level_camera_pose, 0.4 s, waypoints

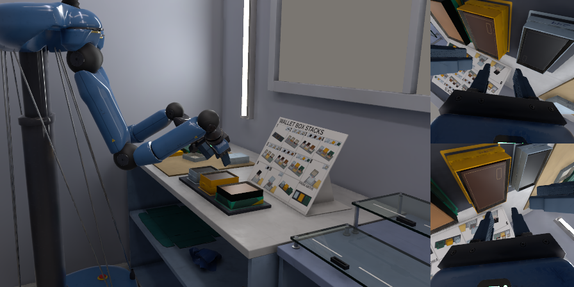R 32 380 1479, 24 75 62, -56 -41 72, 40. L -18 385 1572, 64 74 -19, -22 42 88, 51. Base. Camera 513, 0 21 98, 100 -1 0
R508595620524575562444459572040 L495596643564574481478542588051 B500500500

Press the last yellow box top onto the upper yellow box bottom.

R492598654523575562442459571040 L480599677564576486473539588051
